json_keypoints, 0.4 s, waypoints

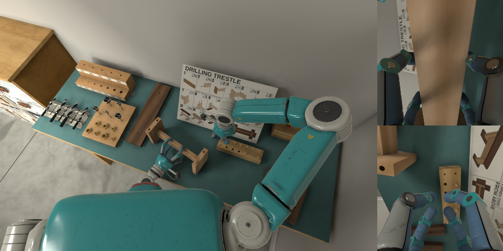R 383 -268 171, -1 0 -100, 27 -96 0, 19, tips 0 -16 123, 16 0 123, 0 16 123, -16 0 123. L 389 -65 73, 78 -63 -1, -44 -54 -72, 79, tips 0 48 123, 45 0 122, 0 -45 122, -48 0 122. Base. Camera 28 -166 1025, 44 4 -90, -4 -100 -7
{"right": {"points": [384.2, -267.3, 290.9, 377.9, -248.6, 170.9, 388.3, -286.7, 170.9], "thumb": [0.0, -16.4, 123.4], "index": [16.4, 0.0, 122.8], "middle": [0.0, 16.4, 122.8], "ring": [-16.2, 0.0, 123.1]}, "left": {"points": [295.7, 10.6, 74.2, 367.3, -91.5, 38.0, 410.9, -38.1, 109.0], "thumb": [0.0, 47.6, 122.5], "index": [44.8, 0.0, 122.2], "middle": [0.0, -44.7, 122.4], "ring": [-48.0, 0.0, 122.5]}, "base": [0.0, 0.0, 0.000]}

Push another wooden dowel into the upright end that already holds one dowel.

{"right": {"points": [411.1, -307.7, 216.5, 404.1, -289.3, 96.4, 417.6, -327.1, 96.5], "thumb": [0.0, -17.2, 122.9], "index": [16.7, 0.0, 122.7], "middle": [0.0, 17.1, 123.0], "ring": [-16.8, 0.0, 123.3]}, "left": {"points": [295.6, 10.4, 74.7, 370.5, -87.5, 43.8, 407.5, -42.3, 104.2], "thumb": [0.0, 7.5, 108.6], "index": [-14.2, -8.0, 84.2], "middle": [7.0, 14.9, 84.4], "ring": [5.0, -4.0, 96.5]}, "base": [0.0, 0.0, -0.001]}
